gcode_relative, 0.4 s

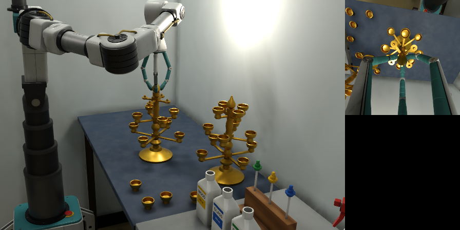R 446 -251 292, 0 0 -100, 34 94 0, 28, tips 0 -22 199, 18 9 199, -18 10 199. Base. Camera -6 -1597 719, 34 87 -35, 93 -35 2

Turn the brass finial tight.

G91 G1 X0.0 Y-1.0 Z-0.5 A-0.1 B0.2 C0.1 S34.9
M100 (thumb) 0.0 -5.5 0.9
M100 (index) 4.5 2.4 0.8
M100 (middle) -4.3 2.4 0.8
